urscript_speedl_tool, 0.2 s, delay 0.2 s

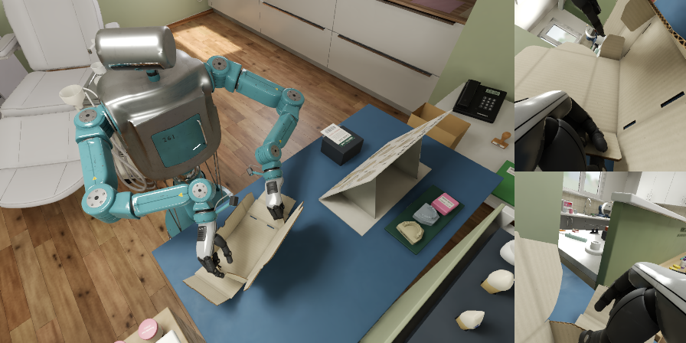R -137 792 308, 43 84 -34, -39 -16 -90, 19, tips 15 23 124, 15 70 126, 6 43 74. L 27 870 502, 28 91 -31, 8 30 95, 0, tips 9 -36 106, 22 -39 99, 6 -45 63. Base. Camera 898, -5 77 63, 100 6 0

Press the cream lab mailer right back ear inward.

speedl(in_tool([-0.019, -0.004, 0.091, 0.00, 0.00, 0.00]), a=5) # right
rq_move(229) # right
set_thumb([0.000, 0.000, 0.000]) # right
set_index([0.001, 0.006, -0.001]) # right
set_middle([0.000, 0.000, 0.000]) # right
speedl(in_tool([0.000, 0.000, 0.000, 0.00, 0.00, 0.00]), a=5) # left
rq_move(255) # left
set_thumb([0.000, 0.000, 0.000]) # left
set_index([0.000, 0.000, 0.000]) # left
set_middle([0.000, 0.000, 0.000]) # left
set_base([0.000, 0.000, 0.00])
